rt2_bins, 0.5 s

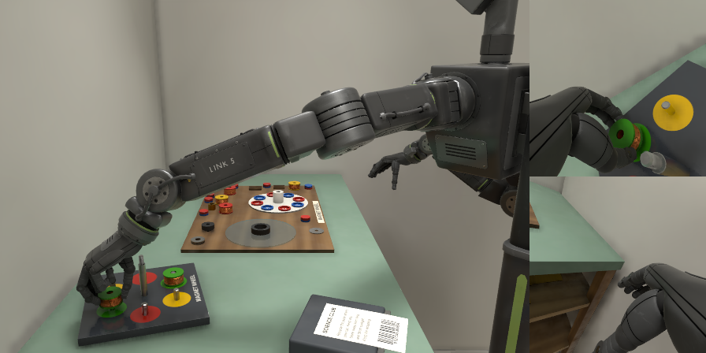R 430 -146 13, 20 29 -93, 98 -5 20, 81, tips 13 -10 103, 18 89 104, 3 90 105, -11 90 102, -24 88 86. L 255 832 44, 0 0 -100, -40 -92 0, 29, tips 13 -19 104, 20 -61 105, 5 -60 105, -8 -36 47, -18 -35 43. Base. Camera -411 1044 430, 75 -61 -27, -63 -77 -1

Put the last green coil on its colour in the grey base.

0 128 128 128 128 128 128 0 128 128 128 128 128 128 128 128 128 128 128 128 128 128 128 128 128 120 128 128 128 211 128 128 128 128 128 128 128 128 128 128 128 128 128 128 128 128 128 128
